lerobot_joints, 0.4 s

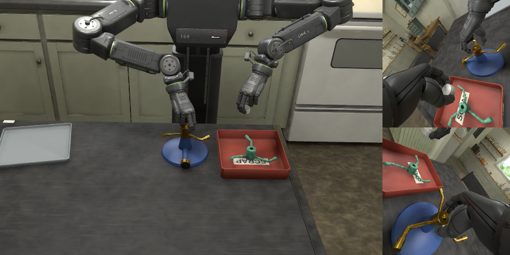R joints 84 41 -102 118 -137 58 -117, 483 -61 862, 2 -3 -100, 87 49 0, 41, tips 13 13 105, 20 66 105, 5 66 106, -8 34 55, -18 32 50. L joints 113 52 -123 121 71 -39 40, 485 132 937, 0 0 -100, -78 63 0, 20, tips 12 -23 104, 20 -56 105, 5 -57 106, -9 -36 47, -18 -35 43. Torso joints 681. Base. Camera 1593 -93 1608, -83 4 -56, 2 100 4
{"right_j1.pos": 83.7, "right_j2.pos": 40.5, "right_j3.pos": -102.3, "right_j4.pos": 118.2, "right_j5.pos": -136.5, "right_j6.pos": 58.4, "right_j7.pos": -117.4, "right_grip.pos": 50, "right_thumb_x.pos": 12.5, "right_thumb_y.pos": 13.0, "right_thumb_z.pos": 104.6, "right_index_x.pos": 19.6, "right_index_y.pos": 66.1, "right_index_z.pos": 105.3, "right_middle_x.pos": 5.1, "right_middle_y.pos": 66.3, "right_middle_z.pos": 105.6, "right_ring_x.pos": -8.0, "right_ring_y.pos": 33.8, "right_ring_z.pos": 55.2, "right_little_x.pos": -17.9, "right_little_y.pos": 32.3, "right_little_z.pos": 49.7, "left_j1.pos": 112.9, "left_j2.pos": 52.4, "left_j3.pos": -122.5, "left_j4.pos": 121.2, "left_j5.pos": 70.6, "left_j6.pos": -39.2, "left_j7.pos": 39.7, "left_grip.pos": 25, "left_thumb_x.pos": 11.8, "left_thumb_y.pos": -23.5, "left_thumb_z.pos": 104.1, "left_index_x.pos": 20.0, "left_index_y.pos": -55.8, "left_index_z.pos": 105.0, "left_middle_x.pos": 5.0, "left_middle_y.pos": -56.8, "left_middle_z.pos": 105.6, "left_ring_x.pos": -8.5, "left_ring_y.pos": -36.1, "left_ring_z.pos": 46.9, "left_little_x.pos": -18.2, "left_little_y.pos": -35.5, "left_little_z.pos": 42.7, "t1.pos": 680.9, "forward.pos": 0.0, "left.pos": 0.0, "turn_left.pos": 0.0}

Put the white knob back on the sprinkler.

{"right_j1.pos": 91.7, "right_j2.pos": 50.8, "right_j3.pos": -101.0, "right_j4.pos": 123.7, "right_j5.pos": -126.5, "right_j6.pos": 58.8, "right_j7.pos": -122.9, "right_grip.pos": 57, "right_thumb_x.pos": 12.6, "right_thumb_y.pos": 10.2, "right_thumb_z.pos": 104.5, "right_index_x.pos": 19.4, "right_index_y.pos": 68.7, "right_index_z.pos": 105.3, "right_middle_x.pos": 5.0, "right_middle_y.pos": 68.6, "right_middle_z.pos": 105.5, "right_ring_x.pos": -8.1, "right_ring_y.pos": 33.3, "right_ring_z.pos": 55.4, "right_little_x.pos": -17.7, "right_little_y.pos": 32.4, "right_little_z.pos": 49.8, "left_j1.pos": 108.2, "left_j2.pos": 41.7, "left_j3.pos": -117.6, "left_j4.pos": 121.3, "left_j5.pos": 58.9, "left_j6.pos": -47.5, "left_j7.pos": 63.4, "left_grip.pos": 6, "left_thumb_x.pos": 11.9, "left_thumb_y.pos": -32.5, "left_thumb_z.pos": 102.0, "left_index_x.pos": 19.4, "left_index_y.pos": -52.7, "left_index_z.pos": 104.2, "left_middle_x.pos": 5.4, "left_middle_y.pos": -49.8, "left_middle_z.pos": 103.7, "left_ring_x.pos": -8.5, "left_ring_y.pos": -35.9, "left_ring_z.pos": 46.8, "left_little_x.pos": -17.9, "left_little_y.pos": -35.5, "left_little_z.pos": 42.7, "t1.pos": 681.2, "forward.pos": 0.1, "left.pos": 0.0, "turn_left.pos": 0.0}
